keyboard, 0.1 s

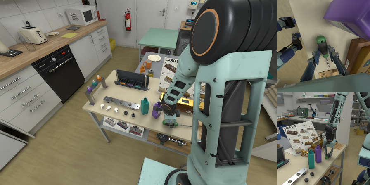R 217 651 330, 27 96 10, 12 -14 98, 33. Base. Camera 681, 0 73 68, 100 0 0

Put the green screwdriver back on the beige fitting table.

> f1 z15
